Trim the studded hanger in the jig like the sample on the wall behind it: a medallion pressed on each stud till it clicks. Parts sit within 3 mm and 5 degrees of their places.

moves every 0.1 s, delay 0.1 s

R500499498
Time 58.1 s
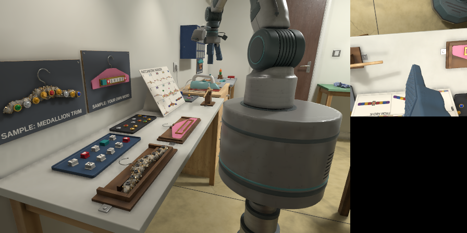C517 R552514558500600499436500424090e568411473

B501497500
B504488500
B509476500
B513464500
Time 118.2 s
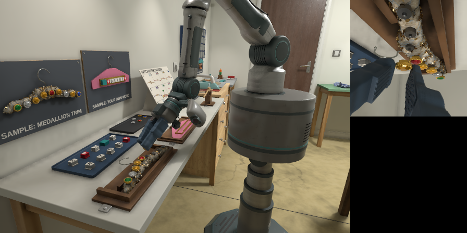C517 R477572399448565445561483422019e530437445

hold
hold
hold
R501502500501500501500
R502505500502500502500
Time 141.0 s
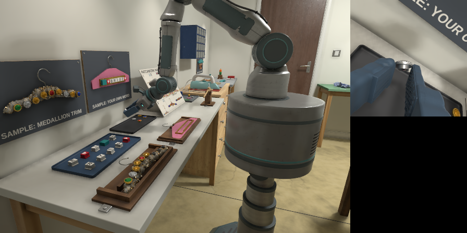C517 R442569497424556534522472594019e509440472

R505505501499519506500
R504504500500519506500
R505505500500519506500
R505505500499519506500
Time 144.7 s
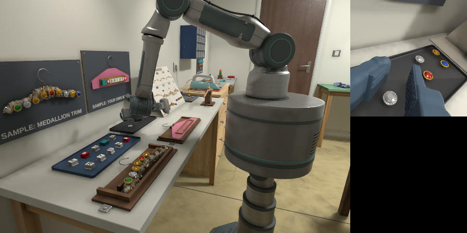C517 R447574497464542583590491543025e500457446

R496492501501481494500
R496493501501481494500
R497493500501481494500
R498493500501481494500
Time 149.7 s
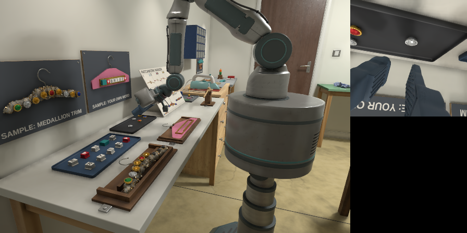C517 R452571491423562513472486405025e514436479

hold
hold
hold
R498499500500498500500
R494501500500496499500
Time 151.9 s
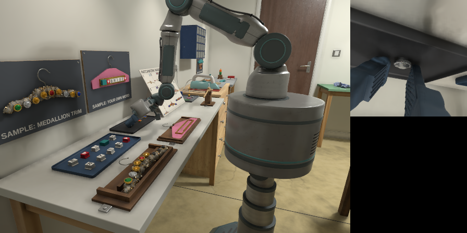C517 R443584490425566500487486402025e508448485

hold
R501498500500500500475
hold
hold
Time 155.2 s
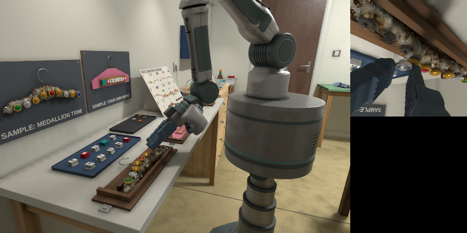C517 R481573404431566470525483405019e520436421

R504505500
R503506500
R501505500
R501506500
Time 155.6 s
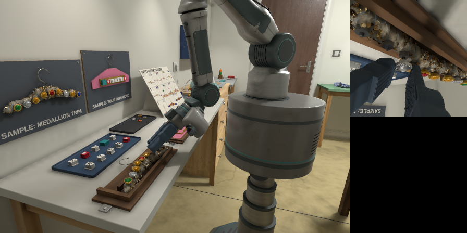C517 R482575404431565470526483405019e518439420

R502506500
R502507500
R502510500
R502511500
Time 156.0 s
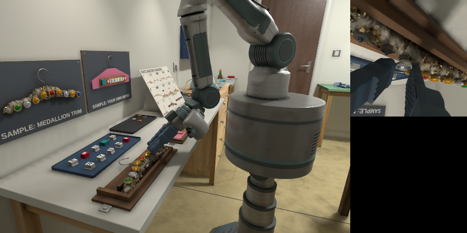C517 R482576404430564470526483405019e517441419

hold
hold
R502504500500500499500
R502500500500500500510
R502499500500500500507
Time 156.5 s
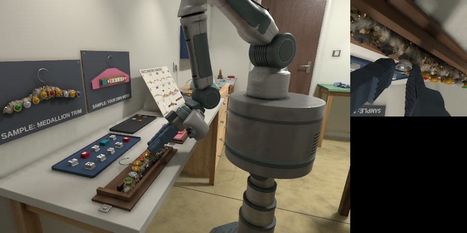C517 R482576404430564470526483405019e517441419

hold
hold
R501497501
R501490500
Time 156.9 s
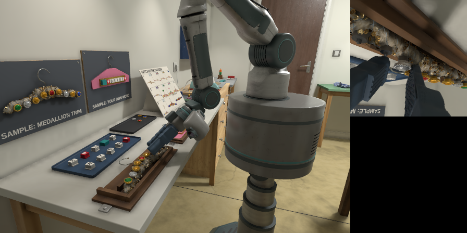C517 R482576404430564470526483405026e517441418

R501483501
R497480509500502500500
R490482521500505500500
R483486535500508500500
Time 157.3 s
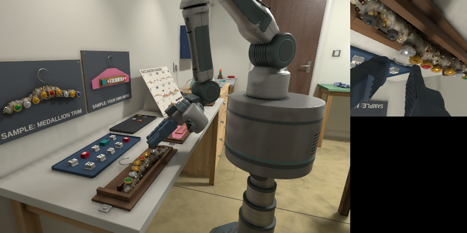C517 R481570406429564471524483404026e520436421

R478489546500511500500
R477492552500512500500
R477494553500513500500
R478496554501513500500
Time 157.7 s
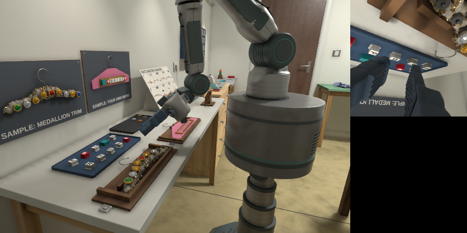C517 R471567425426565481510483402026e519431435

R479496554501513500500
R480497554501513500500
R481498555500513500500
R482499555500513500500
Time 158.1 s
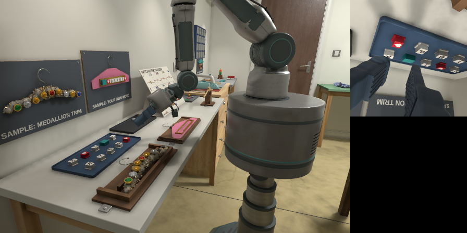C517 R462566447424565495492483402026e517430449

R484499556501514500500
R485500556501514500500
R486501556501514500500
R487501556501514500500
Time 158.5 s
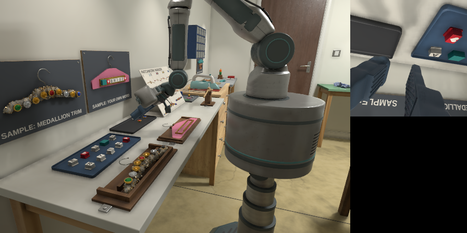C517 R455567469425565509474484405026e516430461

R489502556501514499500
R490503557501514499500
R491503557500514500500
R492504557500514500500
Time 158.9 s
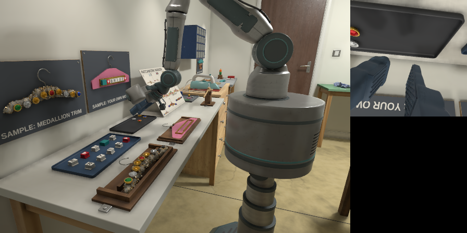C517 R450568492429566524456485411026e515432472

R494505557501514500500
R496507557501515500500
R497508557501515500500
R499511556501514499500
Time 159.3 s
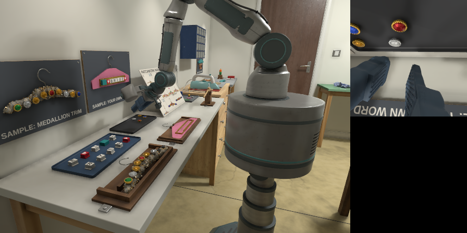C517 R447571516435566537440485422026e514437482

R500513554501514499500
R502515544501511500500
R502515532501508500500
R502512517500505500500
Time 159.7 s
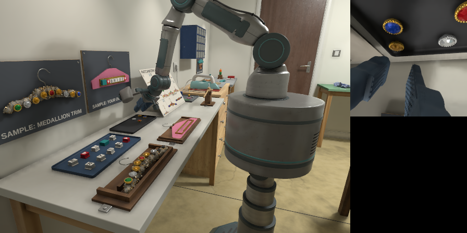C517 R446577536443566548427486433026e513444491

R501507506
R501503500
hold
hold
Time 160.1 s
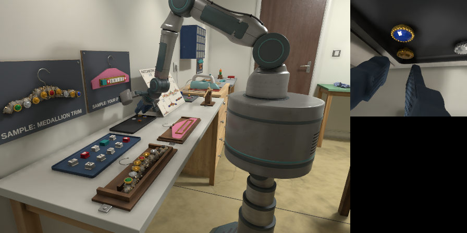C517 R446580539445567550425486435026e511448493

hold
R508499502502500499500
R513499504503500497500
R511501504503500497500
R505501502
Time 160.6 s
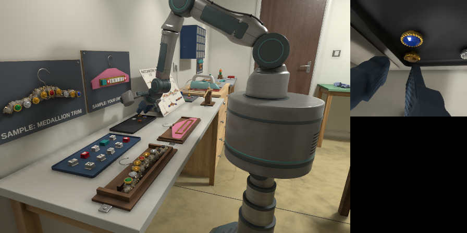C517 R449581540446567552425490435026e511448494

R502502500
R501501499
R500500497
R499499495
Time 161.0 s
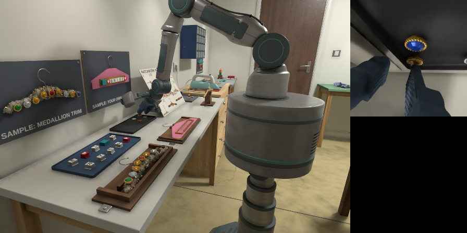C517 R449582540447566552425491435026e511448494

R498499492
R498499490
R498499489
R498499490
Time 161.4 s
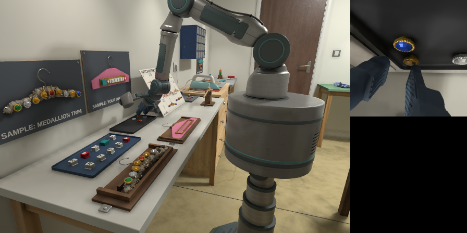C517 R448582536447566552425491435026e510448492

R499498494
R499495498
R495493498
R491494496
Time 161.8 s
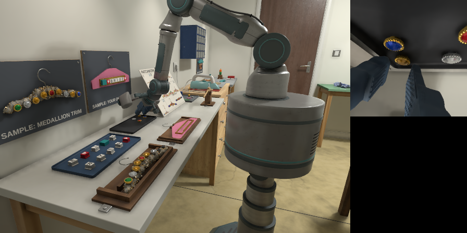C517 R447581534447567552425491435026e510448490

R492496496
hold
hold
hold
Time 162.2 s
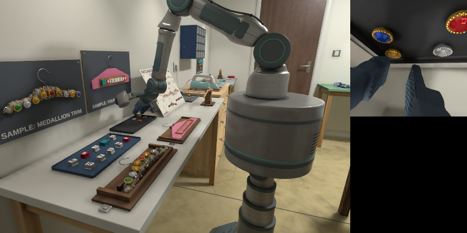C517 R444580533447567552425491435026e509447488

R504498503500499501500
R506498507500498500500
R510498512500497500500
R512499514500497500500
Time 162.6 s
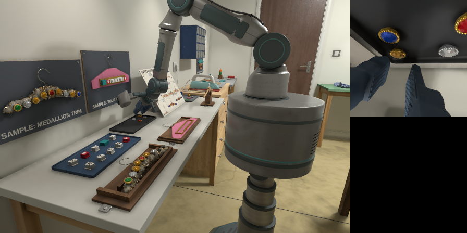C517 R446580535446567551426491434026e510447489

R511500511500497501500
R507500507
R504501503
R502502501
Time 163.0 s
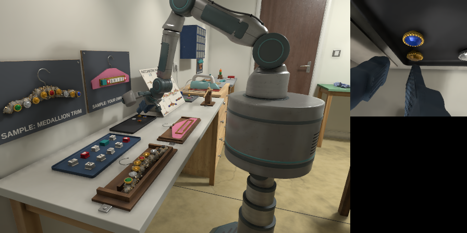C517 R449580539443566549428490431026e512447494

R501502500
R501502500
R501501500
R501501499
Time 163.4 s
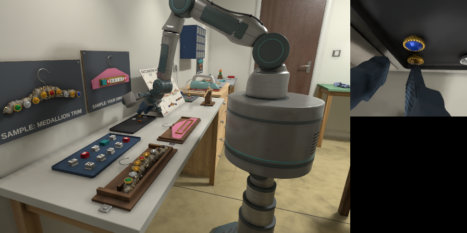C517 R449582539444566549428490431026e512448495

R500500496
R499500492
R498500489
R497500489
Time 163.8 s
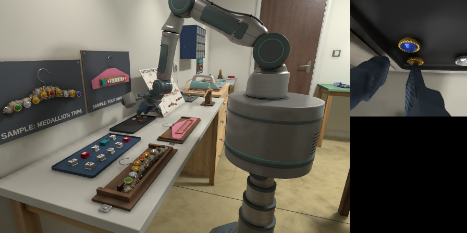C517 R449582537444566550428490431026e511448494

R498498492
R499497496
R495495497
R490493495
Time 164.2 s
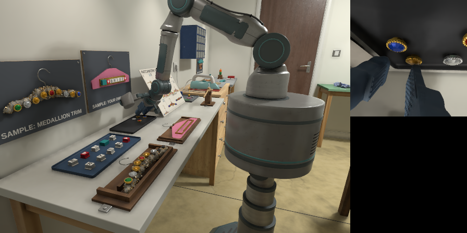C517 R448581534444566550428490431026e510448491

R492494495
hold
hold
hold
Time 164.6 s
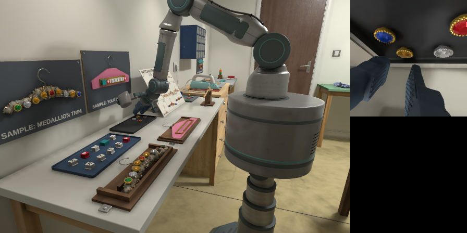C517 R445580533444566550428490431026e510447490

hold
R501502500498500501500
R501505499496500503500
R501508500
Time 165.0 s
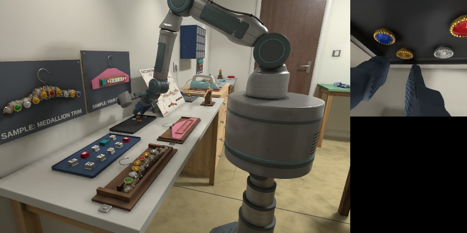C517 R445581533443567548428488431026e510448490

R501507500
R501505500
R501502499
R501500500
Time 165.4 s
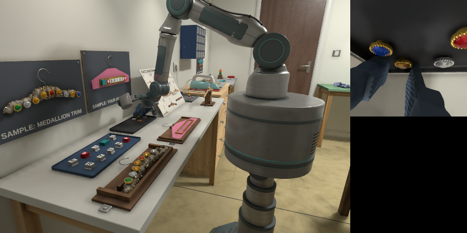C517 R445584533442566547428486432026e509450491

R501499500
R501499500500500500474
hold
hold
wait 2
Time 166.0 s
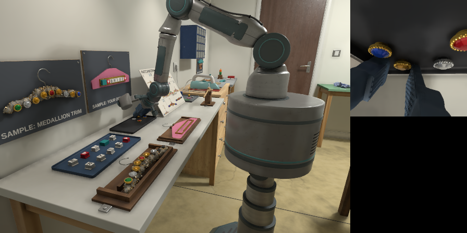C517 R444584533442566547428486432026e509451491

hold
hold
hold
R502497500
R502491500
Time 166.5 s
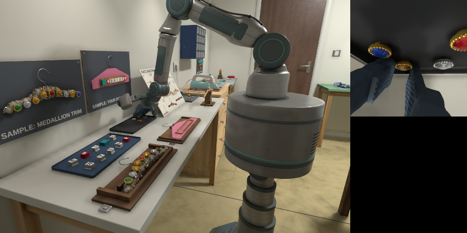C517 R444584533442566547428486432019e509451491

R501483499500499500500
R502478491500496500500
R503476480500493501500
R505477465500488501500
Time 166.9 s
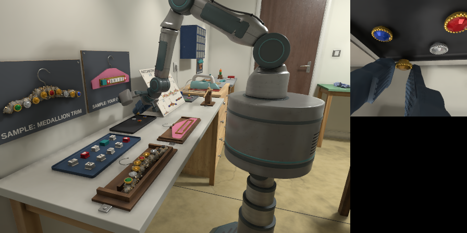C517 R445579532441567546430486430019e511446490

R507480452500483500500
R509485446499481500500
R510488444499480500500
R511490444499480500500
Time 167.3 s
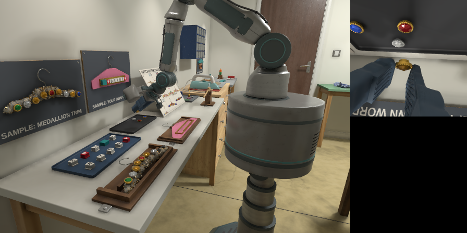C517 R447571514433566533446486417019e515437484

R513492443499479500500
R515493443499479500500
R516495443499480500500
R517495443499480500500
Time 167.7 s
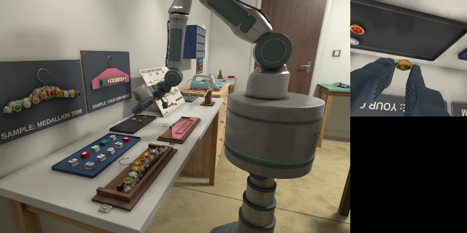C517 R453568489426567510474486404019e517432479

R518496442499480500500
R520497442499479500500
R522498442499480500500
R523498443499480500500
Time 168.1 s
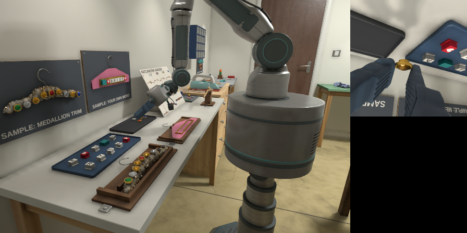C517 R460567466426567489501485401019e518430472

R523498444499480500500
R525500444498480500500
R526501444498480500500
R527502445499481500500
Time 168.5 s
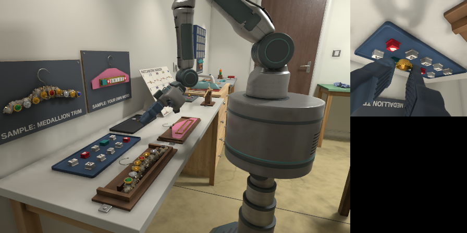C517 R470567443432566470527484405019e517429464

R527503446499481500500
R529504446499481500500
R529506448499482500500
R525508457499485500500
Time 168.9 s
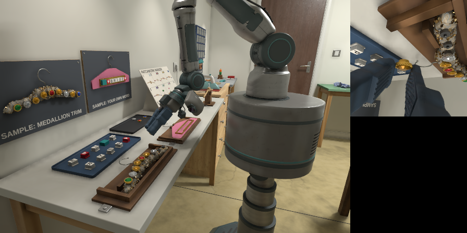C517 R480568422442566453550484415019e515431454

R519510468499489500500
R511508482499493500500
R506506492
R503503498500499500500
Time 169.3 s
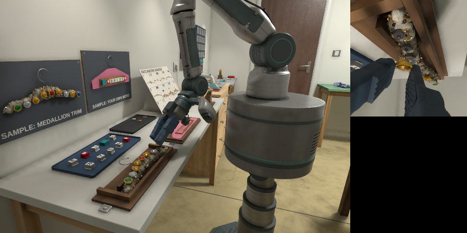C517 R487572410449566445561483423019e513435445

hold
hold
hold
R501501500
R500504500
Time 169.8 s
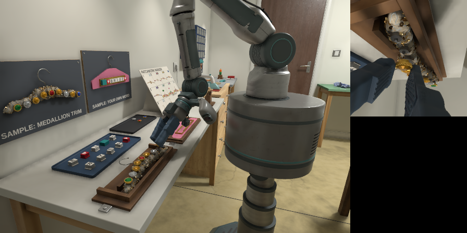C517 R487573410449566445562483423019e512436445

R500506500
R500506500
R501506501
R502506501
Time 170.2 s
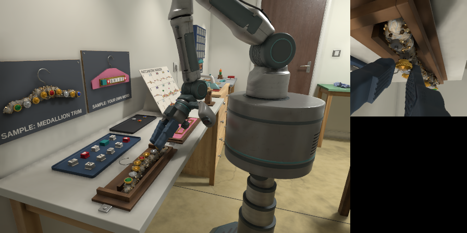C517 R486576410449566445562483423019e510439444

R502506500
R502509500500500500500
hold
hold
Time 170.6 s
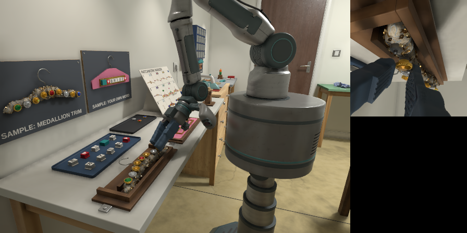C517 R487576410448565444562484423019e509441444

R502503500500500499500
R501499500500500500510
R501498500500500501507
hold
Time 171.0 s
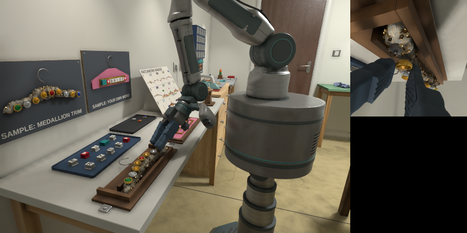C517 R486576410448565444562483424019e509441445

hold
R502497500
R502491500
R501484501500501500500
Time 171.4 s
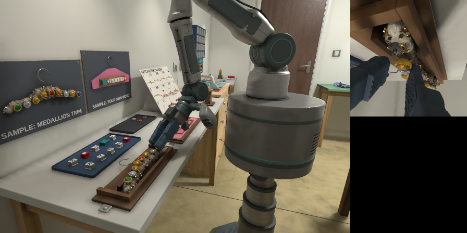C517 R487576410448564444562484423026e509441444

R495481510500504500500
R488482521500508500500
R480486534500514500500
R475490544500518500500
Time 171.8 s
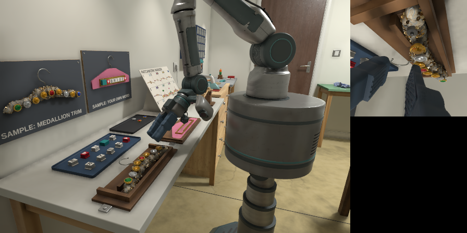C517 R483569415444564448556484419026e513434447

R473493548500520499500
R474495549500520499500
R475496549501520500500
R477497549501520500500
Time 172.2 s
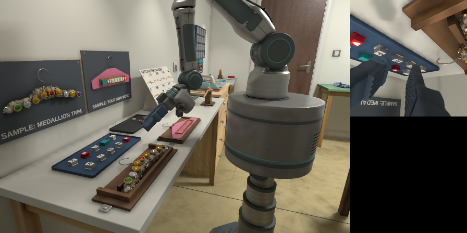C517 R472567434433565465532482407026e516430456

R479497548501521500500
R481498548501521500500
R482499548501521500500
R484500549501520500500
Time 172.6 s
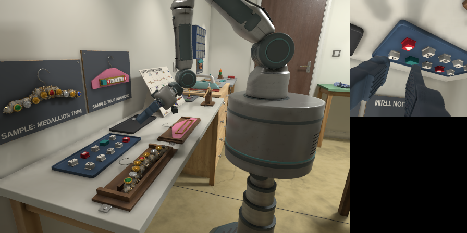C517 R463566454426566485505483402026e517429462

R485500548501520500500
R487500548500521500500
R489501547500521500500
R491502547501521499500
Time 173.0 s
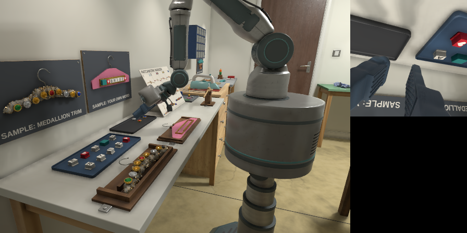C517 R457567473425566506477483404026e516430467

R492502546501520499500
R494502546501520499500
R496503546501520500500
R497504546501521500500
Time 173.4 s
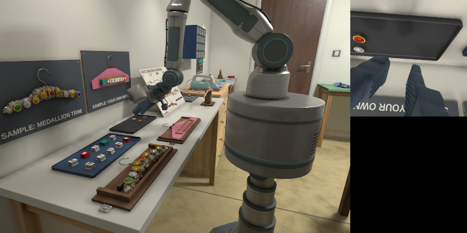C517 R453568492431567527451484414026e516432471

R499505546501521500500
R500505545501521499500
R502506545501520499500
R504507544500520499500
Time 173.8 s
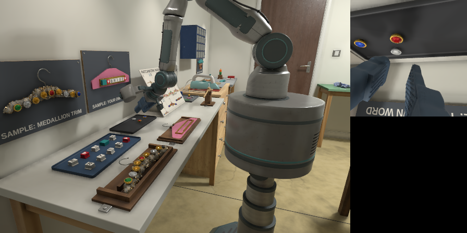C517 R452571510442567545429485431026e514435475

R506510544500520500500
R507511542501520500500
R507513535501517500500
R506514527501513499500
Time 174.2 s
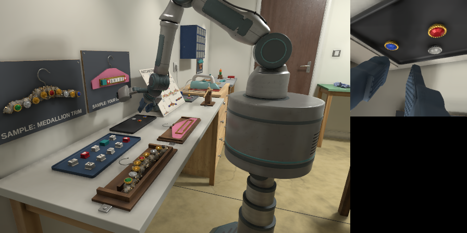C517 R454575528457568560413485453026e511440480

R504512516501507500500
R502507507501503500500
R502502501
hold
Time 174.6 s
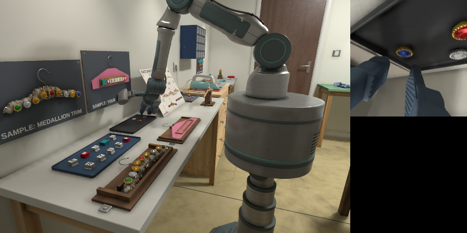C517 R455580534463567564409486461026e508446483

hold
hold
R501503499
R501507499
R501509499
